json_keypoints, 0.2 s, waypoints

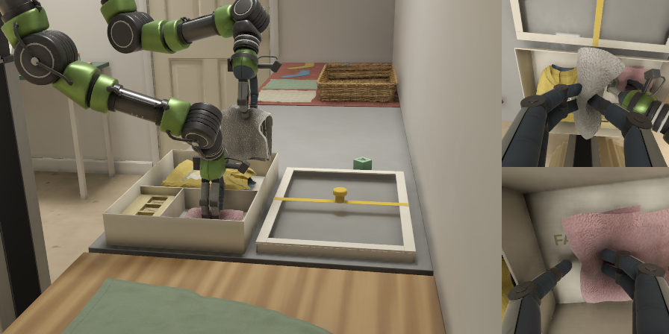R 538 -79 32, 0 0 -100, 3 -100 0, 39, tips 0 -27 146, 12 29 147, -12 29 147. L 586 56 233, -1 1 -100, 2 -100 -1, 5, tips 0 10 142, 12 -12 145, -12 -11 145. Base. Camera 908 -1271 560, -22 92 -32, 97 22 -3
{"right": {"points": [537.7, -79.5, 152.3, 537.3, -49.9, 32.3, 539.0, -109.0, 32.3], "thumb": [0.0, -27.1, 145.9], "index": [11.5, 29.0, 146.9], "middle": [-11.5, 29.2, 146.7]}, "left": {"points": [586.5, 54.9, 353.2, 586.0, 43.3, 233.1, 585.5, 67.8, 233.3], "thumb": [0.0, 10.3, 142.1], "index": [11.5, -11.6, 144.9], "middle": [-11.5, -11.1, 144.9]}, "base": [0.0, 0.0, 0.000]}

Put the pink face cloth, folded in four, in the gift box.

{"right": {"points": [537.1, -79.3, 156.4, 536.3, -47.1, 36.5, 538.2, -111.0, 36.3], "thumb": [0.0, -27.3, 145.9], "index": [11.5, 32.8, 147.7], "middle": [-11.5, 33.2, 147.5]}, "left": {"points": [586.6, 54.8, 353.2, 586.1, 45.4, 233.2, 585.7, 65.4, 233.3], "thumb": [0.0, -6.8, 133.1], "index": [11.5, 2.5, 138.6], "middle": [-11.5, 4.6, 137.9]}}
